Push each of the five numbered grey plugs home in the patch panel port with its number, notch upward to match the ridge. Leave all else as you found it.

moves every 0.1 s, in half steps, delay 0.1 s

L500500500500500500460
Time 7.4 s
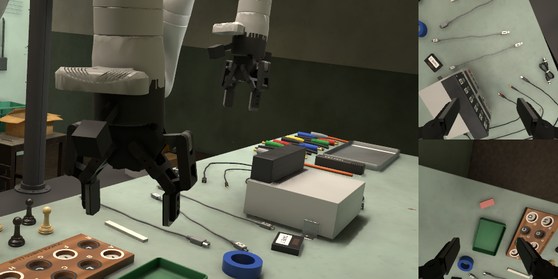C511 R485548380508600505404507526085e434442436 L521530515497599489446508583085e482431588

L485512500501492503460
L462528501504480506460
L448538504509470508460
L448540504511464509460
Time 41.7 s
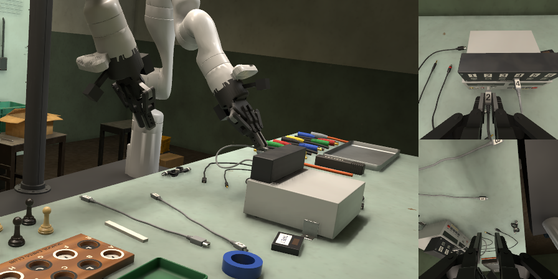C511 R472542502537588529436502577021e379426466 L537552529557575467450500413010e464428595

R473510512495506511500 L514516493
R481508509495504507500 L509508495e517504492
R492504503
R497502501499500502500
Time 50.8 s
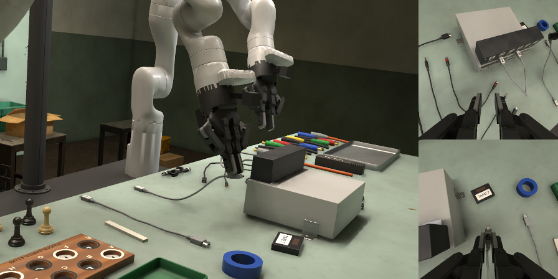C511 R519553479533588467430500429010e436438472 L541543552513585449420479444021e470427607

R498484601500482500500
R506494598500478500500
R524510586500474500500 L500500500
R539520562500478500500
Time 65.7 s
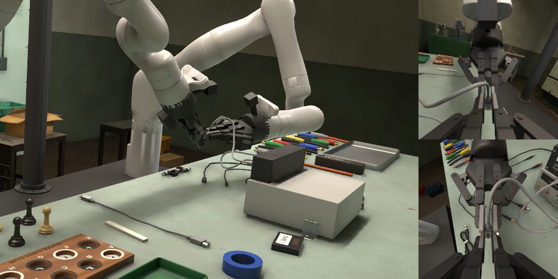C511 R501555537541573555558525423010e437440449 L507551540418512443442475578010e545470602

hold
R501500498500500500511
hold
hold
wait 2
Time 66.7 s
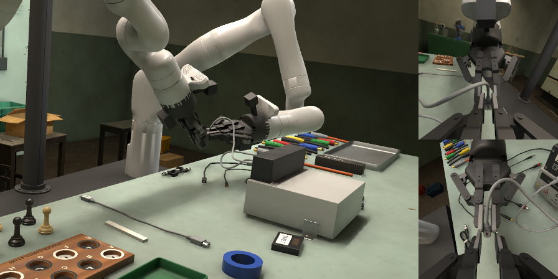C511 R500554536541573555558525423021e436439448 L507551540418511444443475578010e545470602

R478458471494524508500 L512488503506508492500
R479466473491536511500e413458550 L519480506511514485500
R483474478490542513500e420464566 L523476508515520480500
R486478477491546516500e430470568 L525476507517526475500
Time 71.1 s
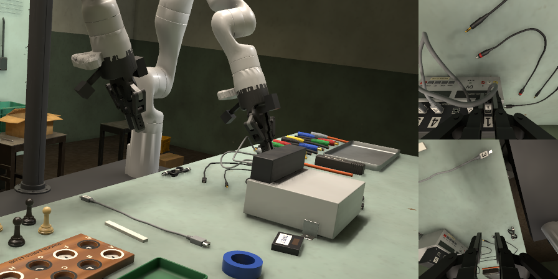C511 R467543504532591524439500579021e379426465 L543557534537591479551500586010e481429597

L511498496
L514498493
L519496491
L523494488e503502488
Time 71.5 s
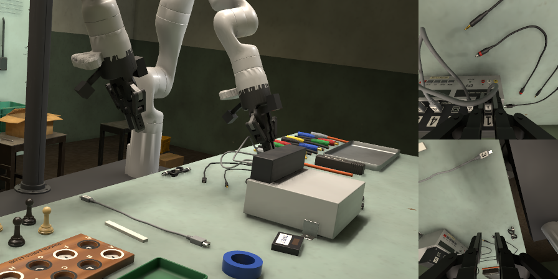C511 R467543504532591524439500579021e379426465 L544557534536591479551500586010e482430597

L523494488e500502489
Le502502496
L513496495
L505500498
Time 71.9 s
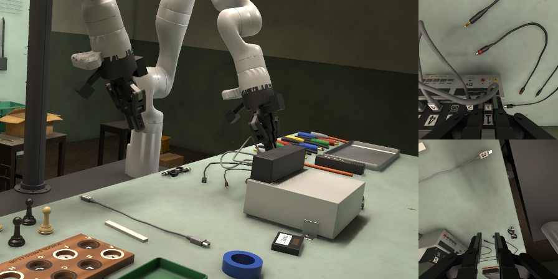C511 R467543504532591524439500579021e379426465 L545557533535591480551500586010e483430595

L500500500
hold
L500500500
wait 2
L500500500500500500511
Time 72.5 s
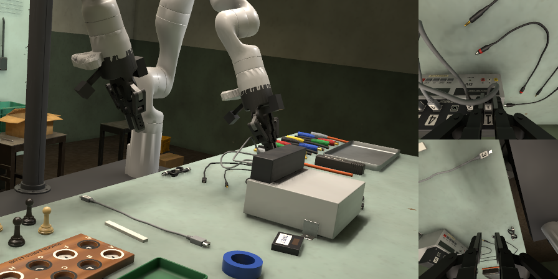C511 R467543504532591524439500579021e379426465 L545557533537591479551500586010e482430596

hold
hold
hold
hold
hold
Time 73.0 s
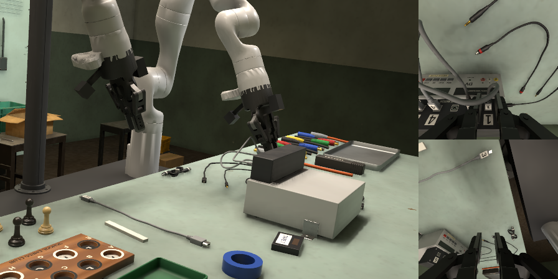C511 R467543504532591524439500579021e379426465 L545557533537591479551500586021e482430596

R493506491502506505500 L496488505
R480518476506514516500 L491468511498498499500
R473524467509524525500 L491452520497488503500
R476524466511532531500 L496452531493472512500
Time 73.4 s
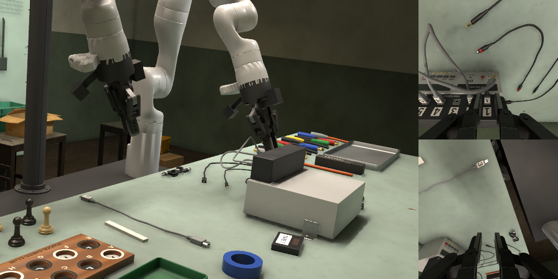C511 R464546501526593525446493584021e380426465 L544552535537590478549501587021e479429599

R477524466509536534500 L502456536487462514500
R474530469506536537500 L507464540487458516500
R472532475504536537500 L513472547485458515500
R475532478501538538500 L517478551484458513500
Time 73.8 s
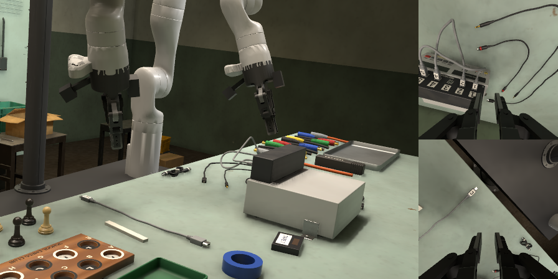C511 R458552494508596526475477594021e389426464 L545543543533592480521513597021e473427606

R476530479501538538500 L519482556484458511500
R482528481499536539500 L523486558483458510500
R483526484495536537500 L526488561481458509500
R486528487493536536500 L530492563482460507500
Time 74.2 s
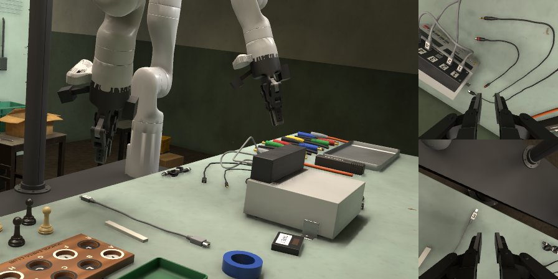C511 R453558489488596527511474596021e404427460 L549539556532592478488527596021e467426611

R488530486491536537500 L531492565481460505500
R490530489489534536500 L531498565481460503500
R489530491488530534500 L527498559484464502500
R492530492488526528500 L522500546487472501500
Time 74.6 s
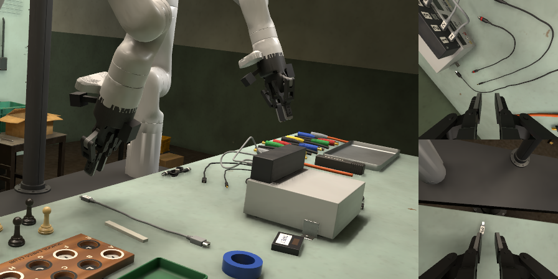C511 R451565487469592526542488590021e421432458 L556538570536590476459539582021e464426614

R495528496491518520500 L516502533491480501500
R496524498495510511500 L512502523494486499500
R498518499498504504500 L508500512
hold
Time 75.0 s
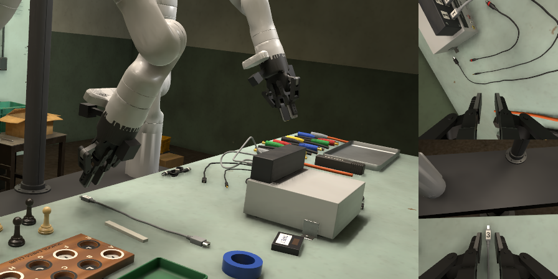C511 R450570486461588526553499585021e434437458 L559538576539588475448544573021e463426614

R500500500498500499500
hold
R500500500500500500500
R501508498 L500500500
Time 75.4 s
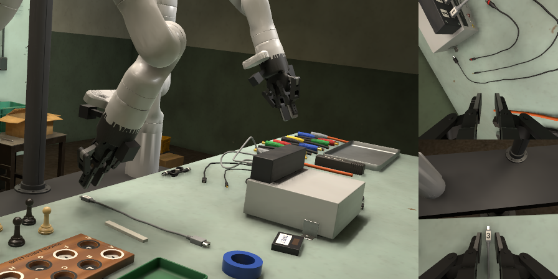C511 R449571486461588525554500584021e434437459 L559538577540588475448544573021e463426614

R502522501
R500528500 L500500500500498500500
R500524500
R500516500
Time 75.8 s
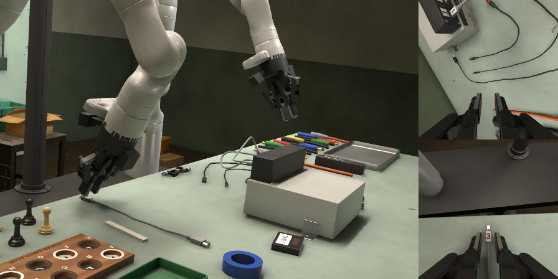C511 R449576486460588525554500584021e438439458 L559538577540588475447544573021e463426614

R500512500
R500508500
hold
hold
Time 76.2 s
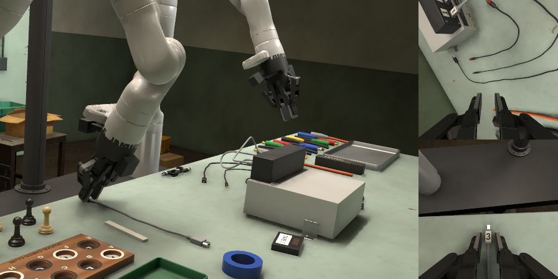C511 R450578486460588525554500584021e440441458 L559538577540588475447544573021e463426614

R500500500500500500479
hold
hold
hold
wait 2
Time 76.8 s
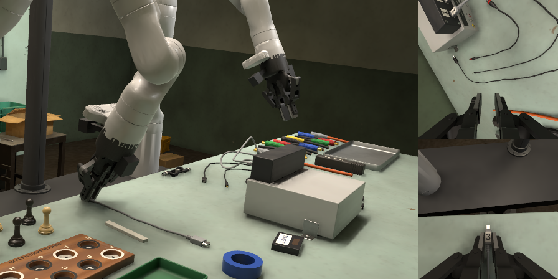C511 R450578486460588525554500584011e440441458 L559538577540588475447544573021e463426614

R500494500
R501468503
R507438505
R514416513500498500500
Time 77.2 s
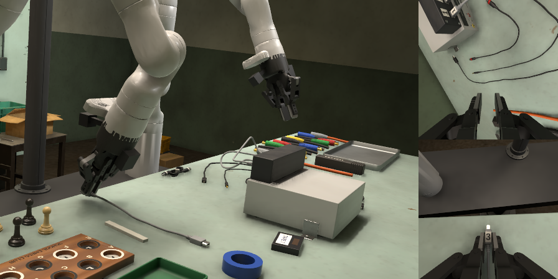C511 R450573486461588525554500584010e438439458 L559538577540588475447544573021e463426614

R521408522499492502500
R531408533499476502500
R538416538501458503500
R544430540501448503500
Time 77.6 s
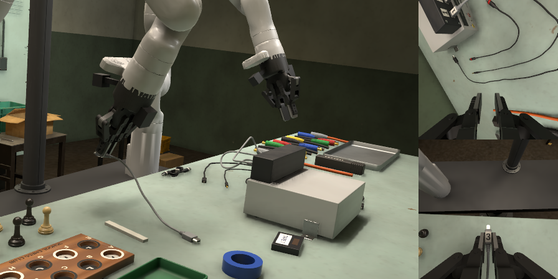C511 R455555490460589522547499588010e427434462 L559538577540588476447544573021e463426614

R544444539499446502500
R544454539499444502500
R544464539499444502500
R545472537499446502500
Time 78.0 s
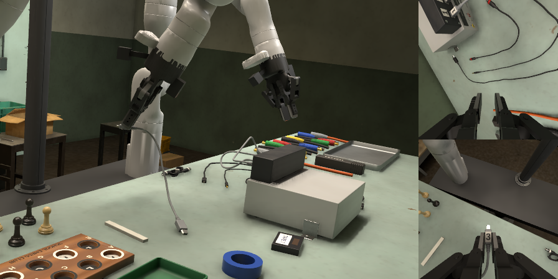C511 R466540500454589502503499600010e435437467 L559538577540588476447544573021e463426614

R544476534499446502500
R543482532497448501500
R539486530498450499500
R538488527500452500500
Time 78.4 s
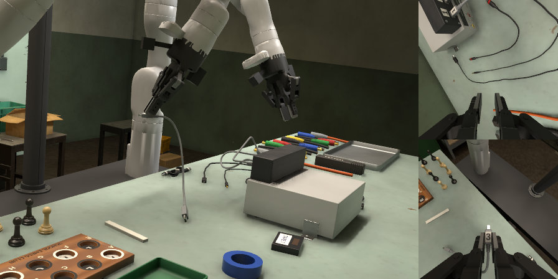C511 R474535506456588486468500595010e446444476 L559538577540588476447544573021e463426614

R537490525500454500500
R536494522497456501500
R534496521498458499500
R533498521500458500500
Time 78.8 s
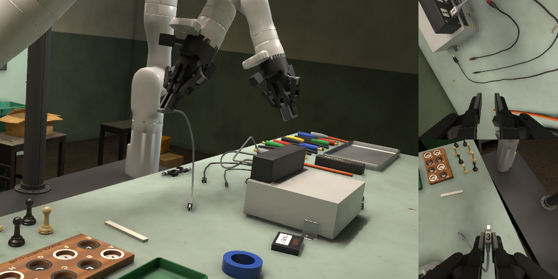C511 R483532511463588471438499578010e452450485 L559538577540588476447544573021e463426614

R531498520500458500500
R532498518498460499500
R532500516498460499500
R534500517500458500500
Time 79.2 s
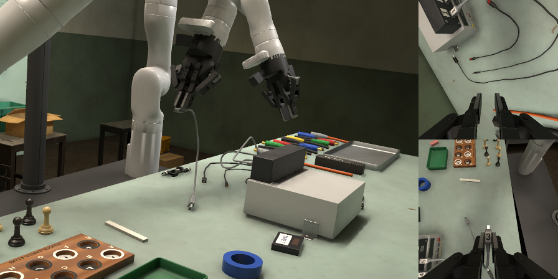C511 R491531516475588460414500552010e455455492 L559538577540588476447544573021e463426614

R536502518501456498500
R539502517501452498500
R540504517501448498500
R540506517499448497500
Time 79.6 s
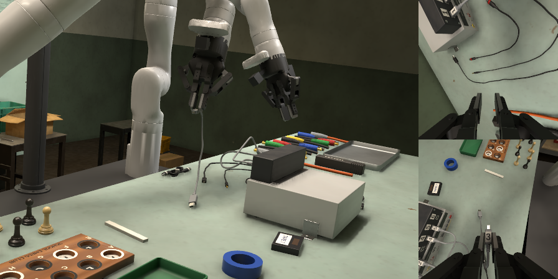C511 R499532519491588454402499519010e455457496 L559538577540588475447544573021e463426614

R541508516499446497500
R543510516500446500500
R542510514500446500500
R542512509501446498500
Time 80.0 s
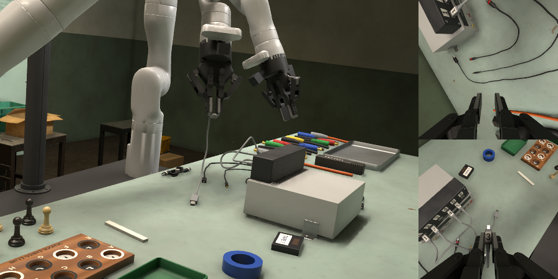C511 R509534523510588454403499477010e454456497 L559538577540588475447544573021e463426614

R543514507503446499500
R545518506503448499500
R544522504503448499500
R545524502503446499500
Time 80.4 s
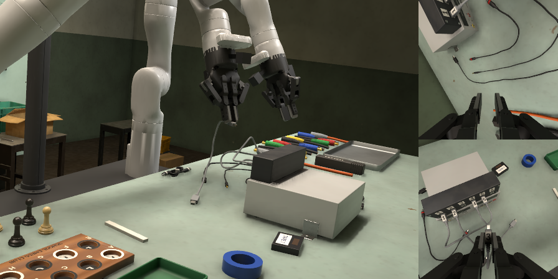C511 R517537525526588460417499444010e453453492 L559538577540588475447544573021e463426614

R547532496501448498500
R551542492501458498500
R554550486502468501500
R547552481502482501500e532522470
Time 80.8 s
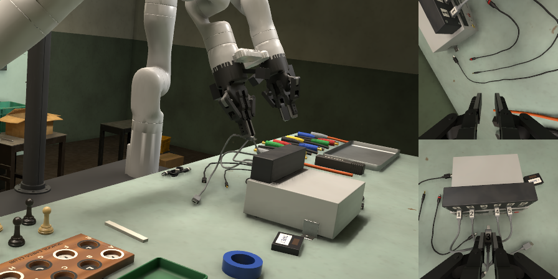C511 R529546524540588474446499416010e454452484 L559538577540588475447544573021e463426614

R534544482
R523532488
R515522491
hold
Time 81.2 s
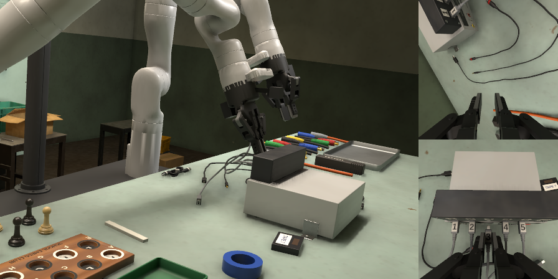C511 R536554521541588476451500413010e460456480 L559538577540588475447544573021e463426614

R501504498
hold
hold
R501498498
R502498496
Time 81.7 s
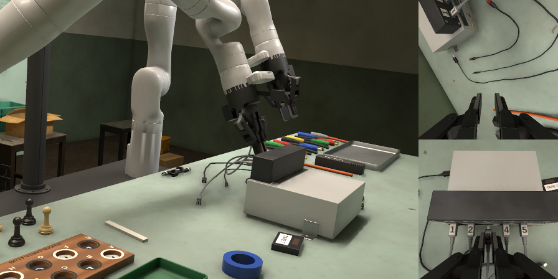C511 R537555520541588477450500413010e461457480 L559538577540588475447544573021e463426614

R504498495
R506500496
R508500497
R507502494500498500500
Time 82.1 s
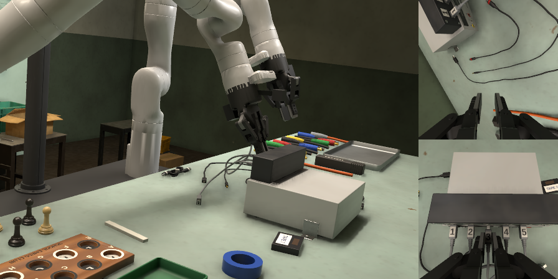C511 R538555520541588477450500413010e461457479 L559538577540588475447544573021e463426614

R514500488
R518500484
R523498477
R524498473499502497500
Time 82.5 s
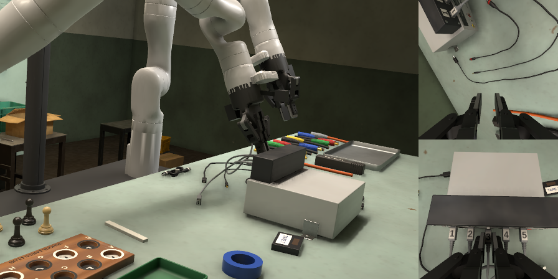C511 R539555519540589478452500412010e462457478 L559538577540588475447544573021e463426614

R524498473
R518498479
R510500487
R503502497
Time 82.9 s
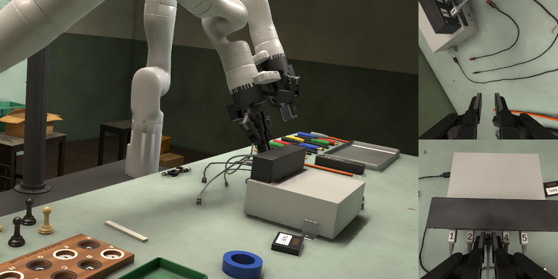C511 R539555519540589478452500412010e462458477 L559538577540588475447544573021e463426614

R501502498
hold
hold
R501500498500500500511
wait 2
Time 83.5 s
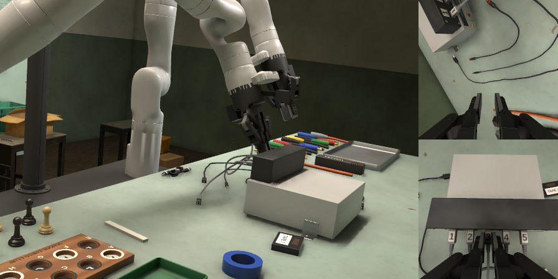C511 R539555519541588477451500413010e462457479 L559538577540588475447544573021e463426614

hold
hold
hold
R493488506
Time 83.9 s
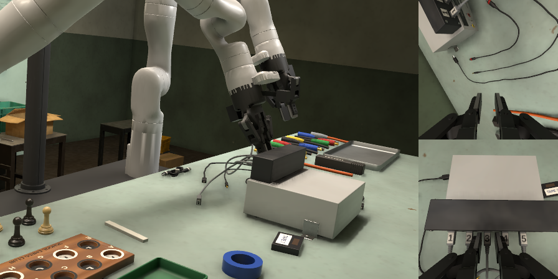C511 R540555518541588477451500413021e462457478 L559538577540588475447544573021e463426614

R484466511
R472444520
R458436528
R448440530
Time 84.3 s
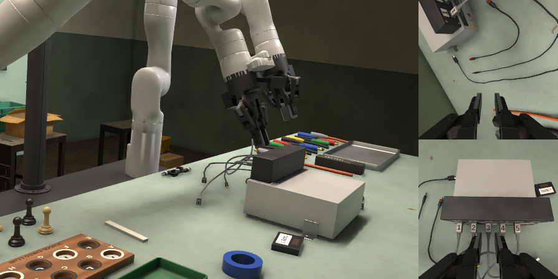C511 R535546521541588477451500413021e458454479 L559538577540588475447544573021e463426614

R444450530499502502500
R450466526
R463478521
R477490514
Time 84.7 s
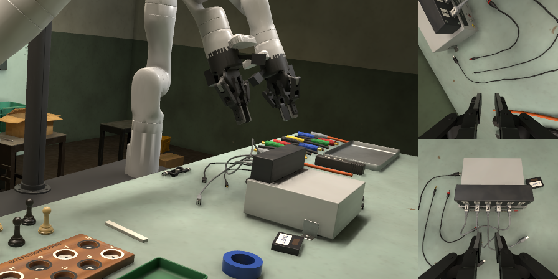C511 R523536528541588477450500413021e451448481 L559538577540588475447544573021e463426614

R491498507
hold
hold
hold
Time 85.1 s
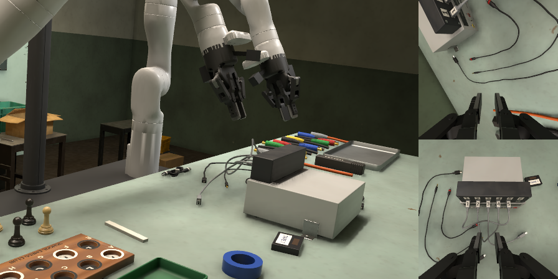C511 R521535529540588477450500413021e449448482 L559538577540588475447544573021e463426614

hold
hold
hold
hold
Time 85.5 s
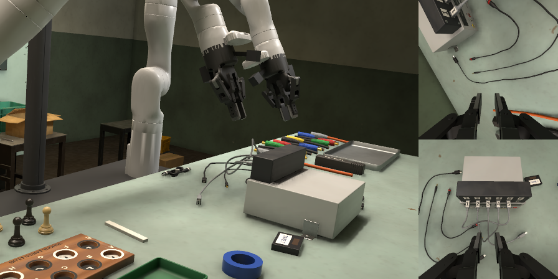C511 R521535529540589477450500413021e449448482 L559538577540588475447544573021e463426614

hold
hold
hold
hold
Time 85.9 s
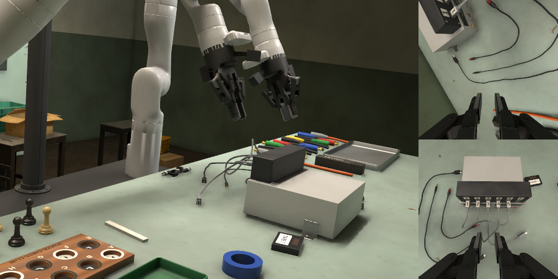C511 R521535529540589477450500413021e449448482 L559538577540588475447544573021e463426614

done
